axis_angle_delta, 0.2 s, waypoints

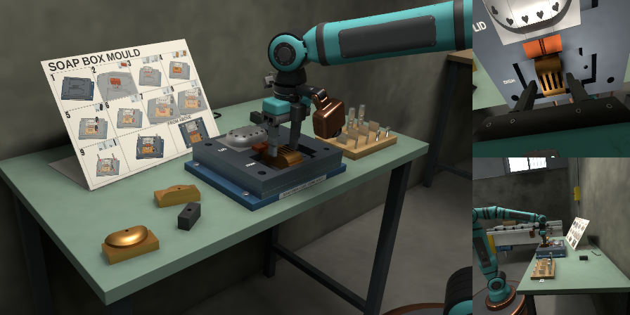R 515 144 909, 1 0 -100, -10 -100 0, 58. Camera -72 929 1332, 62 -66 -42, -72 -69 3

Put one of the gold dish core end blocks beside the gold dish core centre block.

position: 0.1 2.6 4.4; rotation: 0.00 0.00 -1.00 0.5; gripper: 6.4
